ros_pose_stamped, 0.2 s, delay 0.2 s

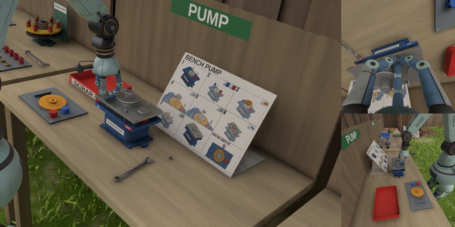R 399 -33 143, 8 -6 -100, 77 64 2, 9, tips 0 -12 147, 10 6 146, -12 6 147. Base. Camera -324 -1022 758, 64 60 -48, 73 -68 12
pose: {position: {x: 0.3994, y: -0.0326, z: 0.1425}, orientation: {x: 0.423, y: 0.905, z: -0.013, w: 0.048}}
gripper: {position: 0.0088}
thumb: {thumb_x: 0.0000, thumb_y: -0.0125, thumb_z: 0.1468}
index: {index_x: 0.0097, index_y: 0.0064, index_z: 0.1465}
middle: {middle_x: -0.0118, middle_y: 0.0057, middle_z: 0.1471}
base: {forward: 0.0000, left: 0.0000, turn_left: 0.000}

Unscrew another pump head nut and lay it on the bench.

pose: {position: {x: 0.3989, y: -0.0318, z: 0.1413}, orientation: {x: -0.021, y: 0.999, z: -0.034, w: 0.032}}
gripper: {position: 0.0000}
thumb: {thumb_x: 0.0000, thumb_y: -0.0075, thumb_z: 0.1446}
index: {index_x: 0.0069, index_y: 0.0013, index_z: 0.1444}
middle: {middle_x: -0.0027, middle_y: 0.0047, middle_z: 0.1430}
